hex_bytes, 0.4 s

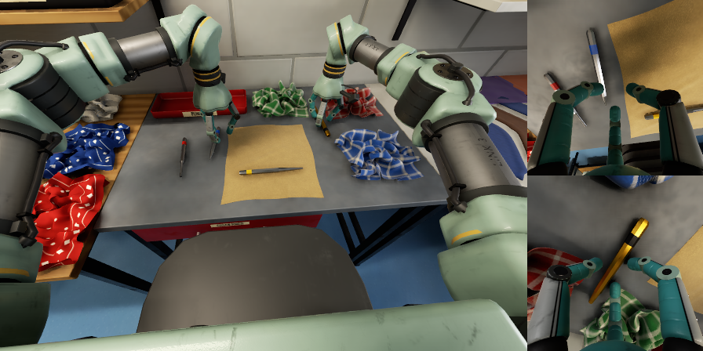R 199 411 579, 0 100 0, -99 0 -12, 42, tips 0 -29 147, 25 15 147, -25 14 147. L -128 370 453, -1 100 -1, 93 1 37, 38, tips 0 27 147, 24 -14 147, -24 -14 147. Base. Head -5 51. Camera 1212, 0 78 62, 100 0 0

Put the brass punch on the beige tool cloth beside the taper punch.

80A7FD807800800800B2C8008008008008008008008008008FF7878638047F2A76B9780080C800800800800800800800800800800800800
